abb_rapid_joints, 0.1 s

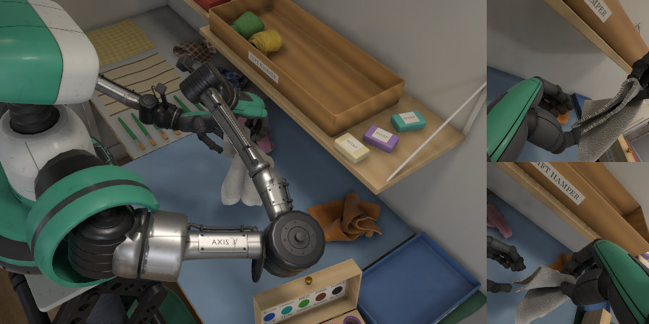R joints 76 34 -64 128 50 -108 77, 401 -44 360, 1 -1 -100, 100 0 1, 1, tips 12 40 123, 21 56 125, 4 58 125, -13 52 122, -28 54 109. L joints 33 66 -67 127 141 10 -4, 397 26 260, 5 -97 -24, -100 -5 0, 31, tips 15 -24 124, 21 -70 125, 4 -70 125, -12 -71 122, -28 -73 109. Torso joints 348. Base. Camera -26 -653 1092, 38 55 -75, 83 -56 1
T_ROB_R: MoveAbsJ [76.4,34.4,-64.0,128.4,50.4,-107.6,77.0], vmax, fine, tool0;
T_ROB_R: g_MoveTo 1.3;
T_ROB_R: Set_thumb [11.8,40.4,123.2];
T_ROB_R: Set_index [21.1,55.5,124.9];
T_ROB_R: Set_middle [3.6,57.9,124.7];
T_ROB_R: Set_ring [-12.8,51.7,121.9];
T_ROB_R: Set_little [-27.8,53.6,109.4];
T_ROB_L: MoveAbsJ [33.1,66.1,-66.5,127.3,141.5,10.4,-4.4], vmax, fine, tool0;
T_ROB_L: g_MoveTo 31.0;
T_ROB_L: Set_thumb [15.0,-24.1,123.8];
T_ROB_L: Set_index [20.8,-69.8,125.1];
T_ROB_L: Set_middle [3.9,-70.4,124.9];
T_ROB_L: Set_ring [-12.3,-71.0,122.0];
T_ROB_L: Set_little [-27.8,-72.7,109.4];
Set_torso [348.2];
Set_base [0.0,0.0,0.0];

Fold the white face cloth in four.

T_ROB_R: MoveAbsJ [76.5,34.4,-63.9,128.4,50.4,-107.7,77.0], vmax, fine, tool0;
T_ROB_R: g_MoveTo 0.0;
T_ROB_R: Set_thumb [16.8,54.6,118.0];
T_ROB_R: Set_index [20.3,47.1,121.7];
T_ROB_R: Set_middle [4.3,53.7,123.6];
T_ROB_R: Set_ring [-12.8,52.0,121.1];
T_ROB_R: Set_little [-27.9,53.5,109.4];
T_ROB_L: MoveAbsJ [36.5,65.4,-70.0,127.5,143.8,13.6,-6.2], vmax, fine, tool0;
T_ROB_L: g_MoveTo 30.8;
T_ROB_L: Set_thumb [15.3,-24.5,123.7];
T_ROB_L: Set_index [20.7,-69.9,125.1];
T_ROB_L: Set_middle [4.0,-70.5,124.8];
T_ROB_L: Set_ring [-12.3,-71.1,122.0];
T_ROB_L: Set_little [-27.8,-72.9,109.4];
